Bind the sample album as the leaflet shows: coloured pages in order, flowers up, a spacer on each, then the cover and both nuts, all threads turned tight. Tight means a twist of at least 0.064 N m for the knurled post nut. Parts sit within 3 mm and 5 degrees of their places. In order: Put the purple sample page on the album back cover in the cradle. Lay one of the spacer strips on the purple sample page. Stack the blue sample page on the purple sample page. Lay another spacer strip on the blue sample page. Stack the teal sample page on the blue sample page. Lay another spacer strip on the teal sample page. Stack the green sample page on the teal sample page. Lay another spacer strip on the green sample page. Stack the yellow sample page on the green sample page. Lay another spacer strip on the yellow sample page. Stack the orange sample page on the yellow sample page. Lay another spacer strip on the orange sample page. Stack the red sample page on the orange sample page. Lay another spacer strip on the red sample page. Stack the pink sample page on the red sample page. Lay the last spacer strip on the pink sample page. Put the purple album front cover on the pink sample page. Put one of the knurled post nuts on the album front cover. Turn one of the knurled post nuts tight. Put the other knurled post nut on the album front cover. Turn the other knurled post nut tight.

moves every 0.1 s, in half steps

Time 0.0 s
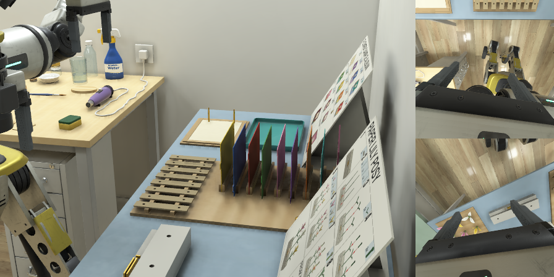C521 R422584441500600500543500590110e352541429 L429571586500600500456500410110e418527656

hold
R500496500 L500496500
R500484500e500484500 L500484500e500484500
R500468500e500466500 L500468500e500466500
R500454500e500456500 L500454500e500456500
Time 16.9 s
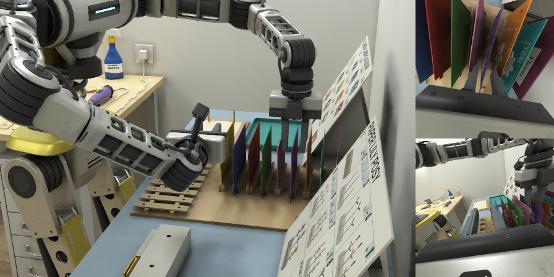C521 R501600523522500597597500478028e432559450 L548621537500600500597500478028e525554605

L500504500
L500500500
hold
L500500500500500500472
hold
hold
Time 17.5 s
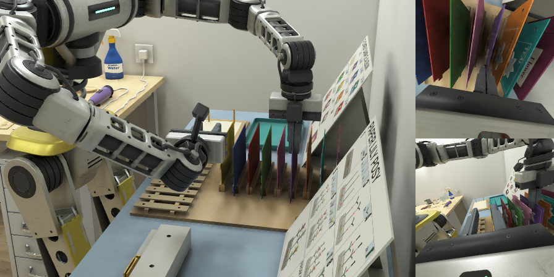C521 R501600523522500597597500478028e432559450 L548622537500600500597500478001e525554605

hold
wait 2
L500498500
L500490500
L499480501
L499462501e503474506
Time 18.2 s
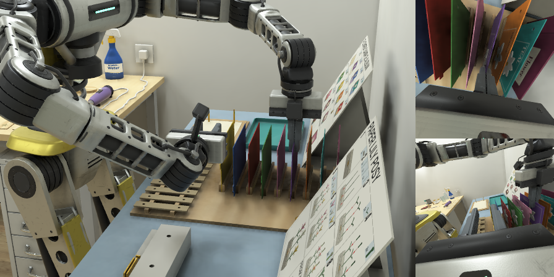C521 R501600523522500597597500478028e432559450 L548620537501600500597499478000e525553605

L500442500
L500422500
L500408500
L500400500
L496402504
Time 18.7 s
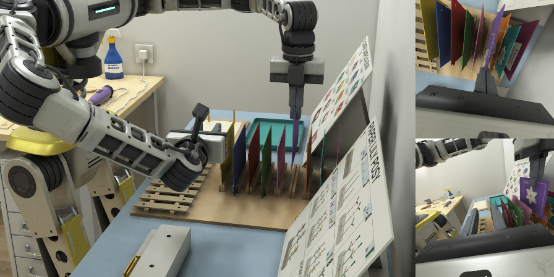C521 R501600523522500597597500478028e432559450 L548599537500600499597500478000e526542606

L476424524
L455452548
R500500500 L439478566
R501500501 L432492573
R501500510 L428498575
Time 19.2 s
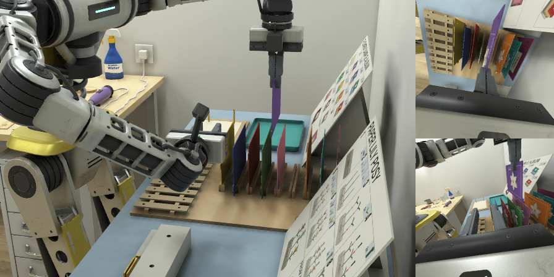C521 R501600523522500597597500478028e432559450 L536587550501600499597499477000e526536622

R506500523 L426500573
R511498545 L429500573e487492572
R515498567e532508516 L432500570
R519500588e542512523 L440500562
R522500602e549518530 L452500548
